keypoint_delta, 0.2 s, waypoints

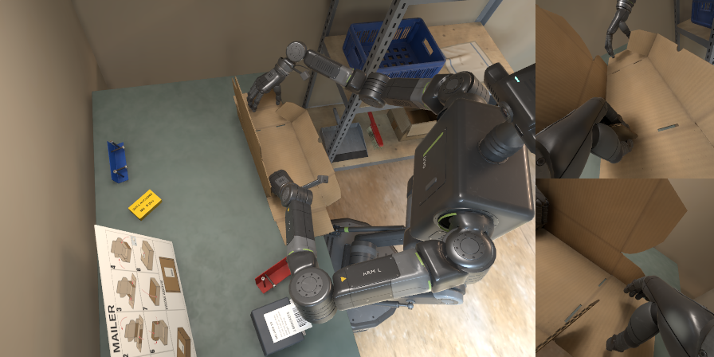R 96 1118 889, -1 98 -21, -90 -10 -42, 86, tips 15 -4 125, 21 97 126, 4 97 125, -12 99 122, -28 99 105. L 161 1142 558, 15 98 11, 49 2 -87, 0, tips 12 -30 123, 20 -42 122, 4 -45 124, -13 -49 121, -25 -51 110. Base. Camera 1960, 8 88 46, 100 -9 0

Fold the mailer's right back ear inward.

R475496533465502510511501516t500512500i500489500m500488500r500488500l501492504 L497514495508498500507499500t504488497i500503499m500502498r500501500l498503499 B500500500
